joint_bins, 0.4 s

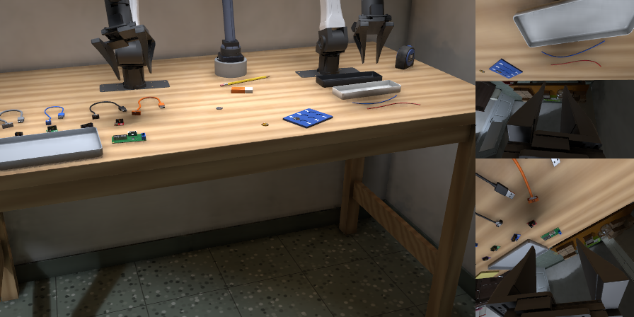R joints -9 -24 128 43 81 9, 319 -307 118, 55 7 -83, 21 95 22, 75. L joints -4 -21 126 45 81 -17, 322 305 114, 50 -12 -86, 26 97 2, 33. Camera 1616 -352 499, -88 20 -43, 23 97 0

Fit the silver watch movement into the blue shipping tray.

128 128 128 128 128 128 255 165 168 81 149 140 182 111
